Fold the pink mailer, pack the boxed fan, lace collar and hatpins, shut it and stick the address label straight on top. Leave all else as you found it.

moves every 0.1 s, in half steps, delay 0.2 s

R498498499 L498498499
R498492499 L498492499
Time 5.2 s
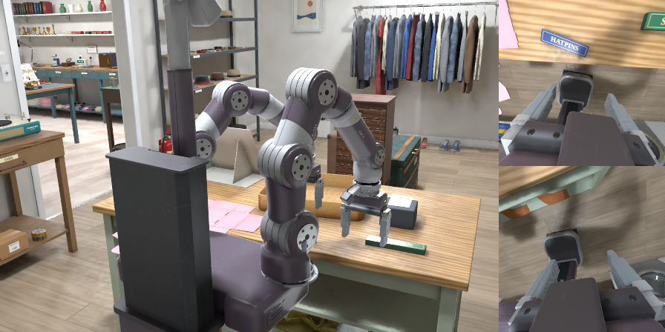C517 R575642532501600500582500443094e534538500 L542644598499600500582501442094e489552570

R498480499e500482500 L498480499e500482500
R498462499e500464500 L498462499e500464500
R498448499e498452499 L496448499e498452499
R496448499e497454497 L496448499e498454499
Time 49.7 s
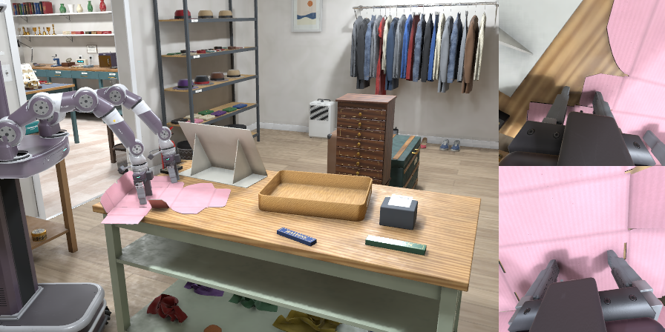C517 R388683726511599500497500400094e341573713 L410685782517598490494490401046e351580788

L501500482
L499500489
hold
hold
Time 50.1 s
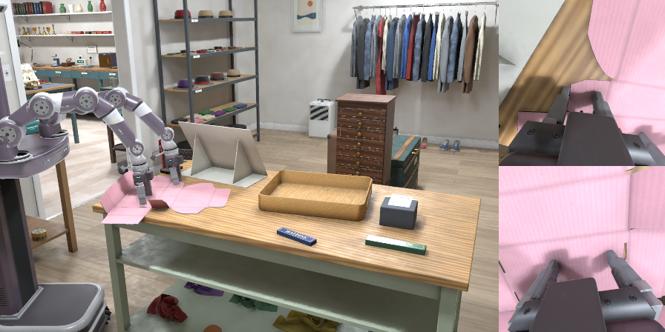C517 R388683726511599500497500400094e341573713 L413685776516598489489490401046e352583785

L499498496
L499494496
L499488496
L499484496498500499500
L498480493492502500500
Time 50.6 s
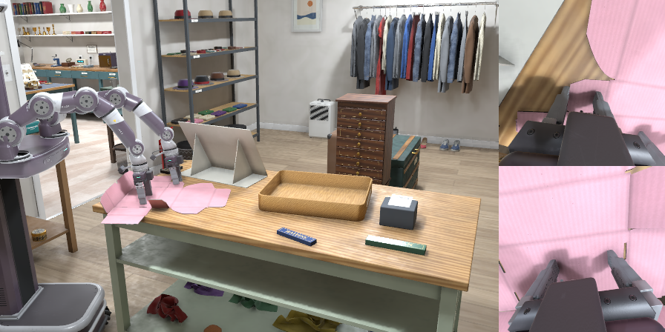C517 R388683726511599500497500400094e341573713 L413685776516598488489490401047e352582785

L498474493483504502500
L498468491474504503500
L497464489468506502500
L496464484466506501500
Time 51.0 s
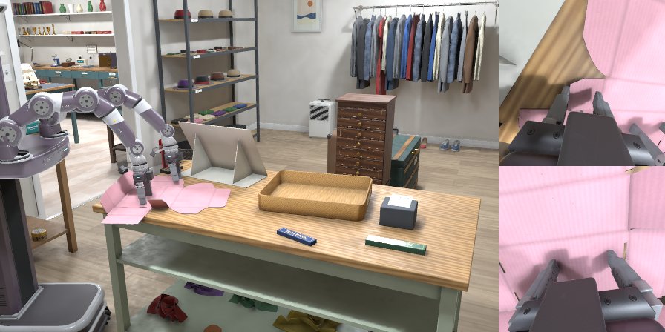C517 R388683726511599500497500400094e341573713 L413680776515597481488482402047e351580786

L496464482466506503500
L496466478472506503500
L497470474479504503500
L496478470487502501500
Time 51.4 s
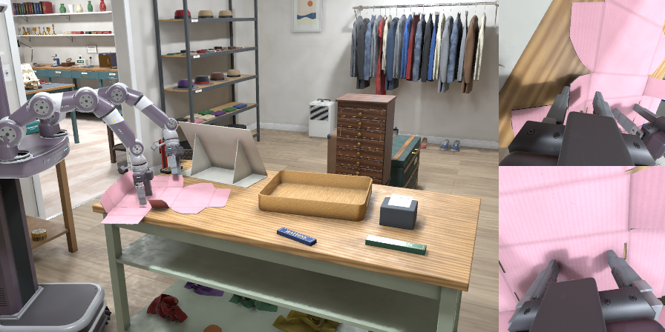C517 R388683726511599500497500400094e341573713 L413673773512590458485460410047e351579793

L495486465
L495496457
L496508453
L500528452504498501500
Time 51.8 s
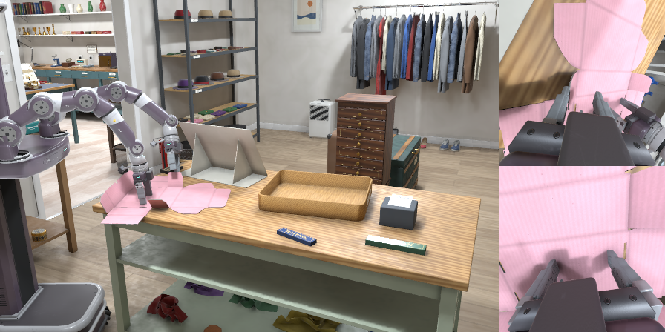C517 R388683726511599500497500400094e341573713 L412667768511587452483454413046e350576793

L507552458510498501500
L517568469521496499500
L517548490532494496500
L515540504536492495500
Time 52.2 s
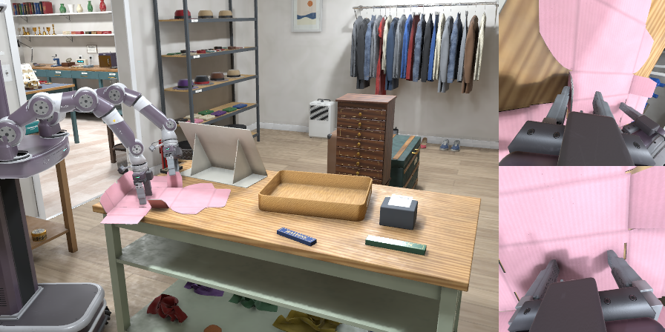C517 R388683726511599500496500400094e341573713 L413673761511590458484460410046e351578787

L517534513538492496500
L517526515541494503500
L511516511541494509462
L506506508527496507500
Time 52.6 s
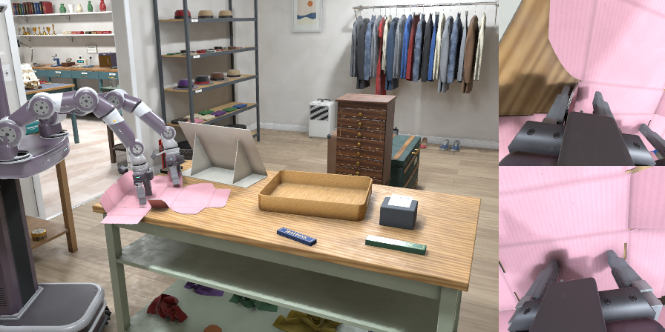C517 R388683726510599500496500400094e341573713 L416681762514597483488484402046e352584779

L503500505512498501500
L501498502504498499497
hold
hold
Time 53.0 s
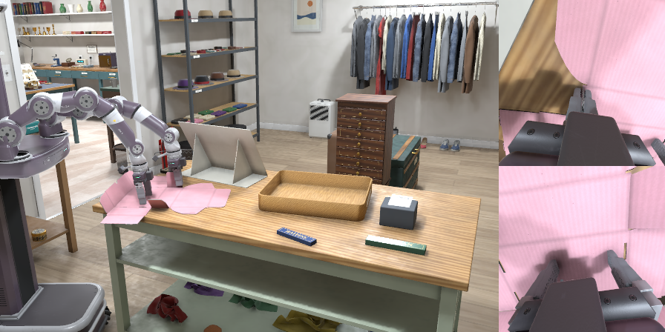C517 R388683726511599500496500400094e341573713 L417683763510599498490499400007e353591774

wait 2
L480484505
L457470507
L438464506501500498500
L427466503
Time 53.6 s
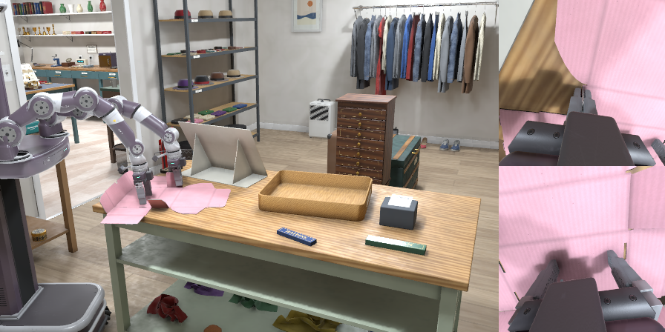C517 R388683726510599500497500400094e341573713 L417682763511599498491499400007e352589774

L423480502501502504508
L421492501
R505516497 L425508501
L427524501501502504500
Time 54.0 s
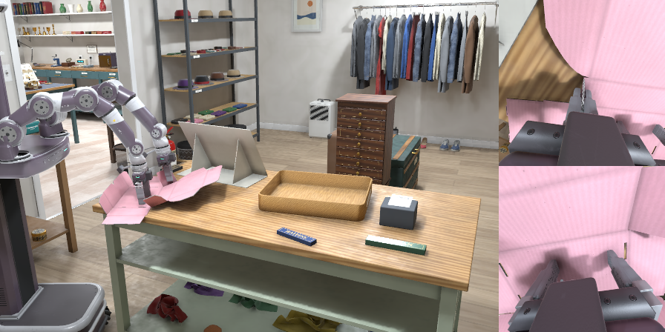C517 R387683726509600500498500400094e341572713 L405677765515599498493499400008e348571774

L431542502501502502500
L441550505
L457550505
L474540503
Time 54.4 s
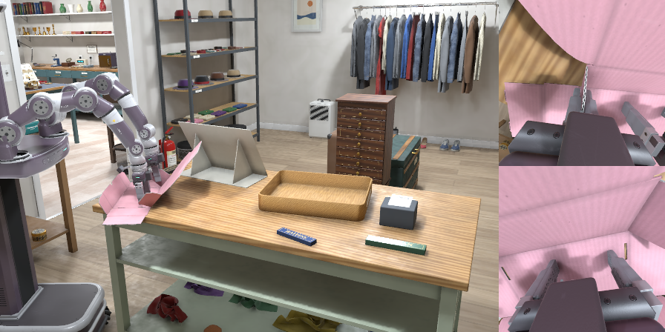C517 R387683726509600500498500400094e341573713 L394678765515599498492499400009e344565774

L487526501503502503500
hold
hold
hold
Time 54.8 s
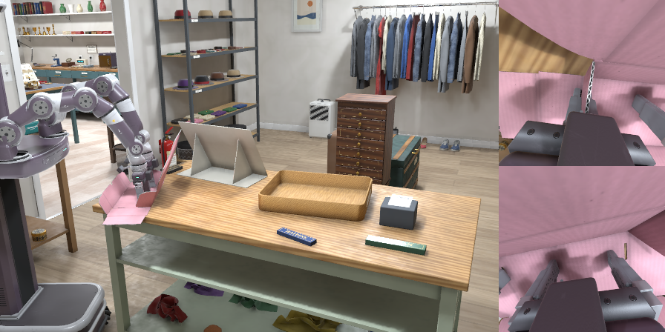C517 R387683726510600500498500400094e341573713 L386684766515599497492498400008e345567774

L489508501
L479508501
L468506502
L461506500
